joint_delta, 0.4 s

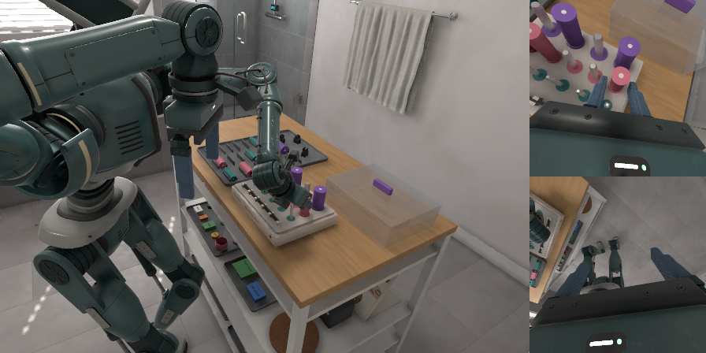R joints 147 52 -115 112 -51 98 -125, 349 -227 379, 0 0 -100, 0 -100 0, 110. L joints 95 7 -118 89 65 -97 140, 513 115 99, 40 59 -70, 82 -57 0, 37. Torso joints 408. Base. Camera 518 -667 662, -12 84 -53, 98 18 5

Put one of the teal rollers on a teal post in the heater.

L519509515514511486491500 B500500500
